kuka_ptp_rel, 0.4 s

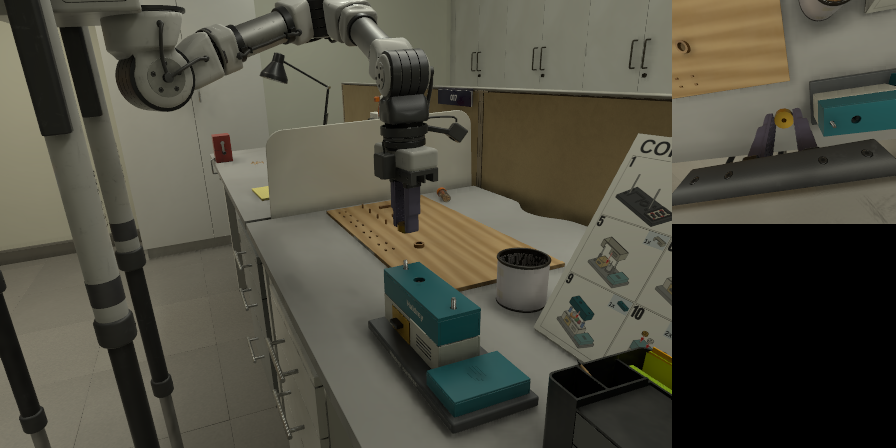R joints -20 108 104 120 80 69 -100, 578 -252 138, 0 1 -100, 8 -100 -1, 25. Torso joints 649. Base. Camera 263 -887 382, 28 90 -32, 94 -32 -7

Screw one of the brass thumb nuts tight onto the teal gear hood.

PTP_REL {A1 11.40, A2 0.31, A3 1.17, A4 -3.82, A5 -1.30, A6 -0.58, A7 -28.12}
GRIP(19.2)
